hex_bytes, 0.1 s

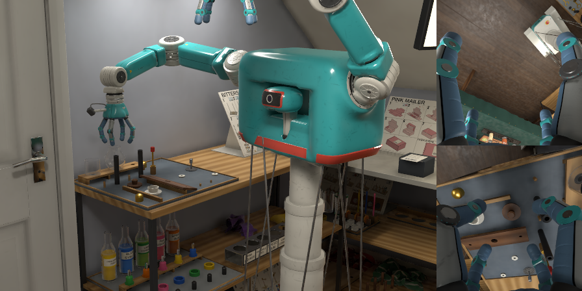R -342 447 1907, 3 100 -4, 19 4 98, 73, tips 0 -43 123, 43 0 123, 0 43 123, -43 0 123. L 19 29 1241, 0 100 0, -61 0 80, 126, tips 0 73 123, 73 0 123, 0 -73 123, -73 0 123. Base. Camera 1493, 0 24 97, 100 0 0

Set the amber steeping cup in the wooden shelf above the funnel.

7EA8EA8277F480B7B66C680080080080080080080080080080080080080080E7FD800800800000800800800800800800800800800800800800800800800
